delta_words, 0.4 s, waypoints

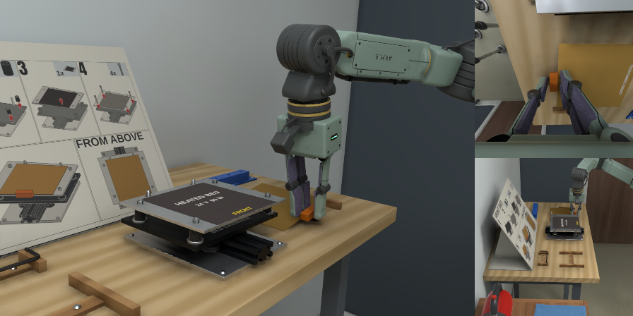R 127 226 714, 11 98 14, -77 -1 64, 23. Base. Camera 259, 1 21 98, 100 -5 0

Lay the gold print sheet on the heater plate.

R up 1 near 1 tipaway 0 close 15 B500500500
